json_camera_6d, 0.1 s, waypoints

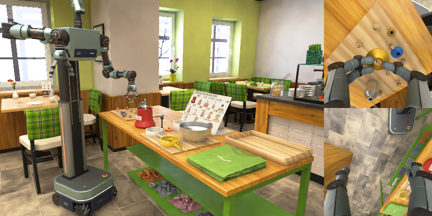R -619 -208 1533, -1 98 21, 53 -18 83, 126, tips 0 -75 146, 12 74 147, -12 74 147. L -275 -68 2254, -1 98 21, -97 -6 24, 17, tips 0 18 130, 12 -15 130, -12 -16 130. Base. Camera 562, 0 -98 -21
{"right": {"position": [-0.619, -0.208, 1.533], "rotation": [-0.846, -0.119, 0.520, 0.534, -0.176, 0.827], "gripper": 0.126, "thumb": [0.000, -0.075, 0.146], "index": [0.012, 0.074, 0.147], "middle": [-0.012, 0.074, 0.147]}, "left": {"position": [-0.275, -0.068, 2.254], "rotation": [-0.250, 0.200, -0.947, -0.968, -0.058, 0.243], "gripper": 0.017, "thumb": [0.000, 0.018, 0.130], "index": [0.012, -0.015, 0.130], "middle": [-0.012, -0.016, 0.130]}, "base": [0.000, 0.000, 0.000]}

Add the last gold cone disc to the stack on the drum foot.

{"right": {"position": [-0.619, -0.208, 1.533], "rotation": [-0.846, -0.118, 0.520, 0.534, -0.176, 0.827], "gripper": 0.126, "thumb": [0.000, -0.075, 0.146], "index": [0.012, 0.074, 0.147], "middle": [-0.012, 0.074, 0.147]}, "left": {"position": [-0.239, -0.077, 2.190], "rotation": [-0.254, 0.203, -0.946, -0.967, -0.058, 0.248], "gripper": 0.002, "thumb": [0.000, 0.006, 0.123], "index": [0.012, -0.006, 0.126], "middle": [-0.012, -0.006, 0.126]}, "base": [0.000, 0.000, 0.000]}
